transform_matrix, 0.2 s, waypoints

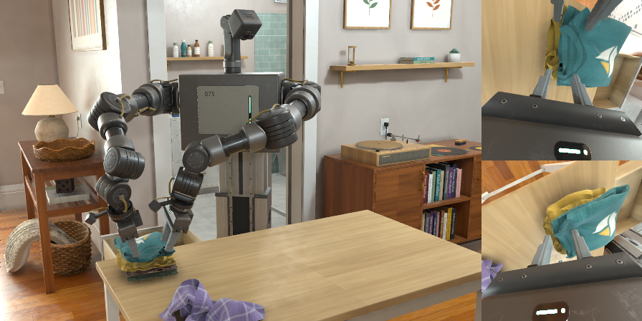R 550 -188 906, -39 5 -92, -79 -53 30, 39. L 494 -108 906, -11 -38 -92, -79 -53 31, 39. Base. Camera 1826 395 1445, -96 -20 -21, -20 98 -1
right matrix: 0.475 -0.790 -0.387 0.550 -0.845 -0.533 0.049 -0.188 -0.245 0.304 -0.921 0.906; gripper: 0.039
left matrix: 0.608 -0.787 -0.106 0.494 -0.756 -0.534 -0.378 -0.108 0.241 0.310 -0.920 0.906; gripper: 0.039
base: 0.000 0.000 0.000

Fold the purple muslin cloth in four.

right matrix: 0.475 -0.790 -0.388 0.551 -0.845 -0.533 0.049 -0.188 -0.245 0.304 -0.921 0.906
left matrix: 0.607 -0.788 -0.102 0.494 -0.756 -0.534 -0.379 -0.108 0.244 0.308 -0.920 0.906
